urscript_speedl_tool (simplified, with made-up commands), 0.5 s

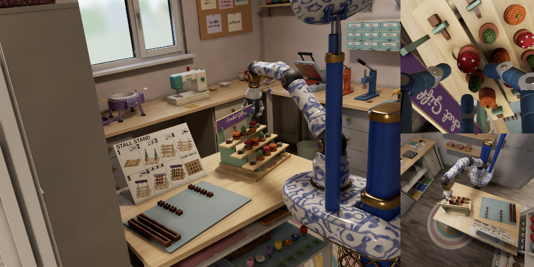R 223 591 1917, -9 99 9, -22 7 -97, 46, tips 0 -32 147, 27 16 147, -26 15 146. Base. Camera 1661, -3 33 94, 99 10 0

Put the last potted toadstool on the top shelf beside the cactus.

speedl(in_tool([0.000, 0.001, 0.027, -0.03, 0.01, -0.02]), a=5)
rq_move(171)
set_thumb([0.000, 0.000, 0.000])
set_index([0.000, 0.000, 0.000])
set_middle([0.000, 0.000, 0.000])
set_base([0.000, 0.000, 0.000])
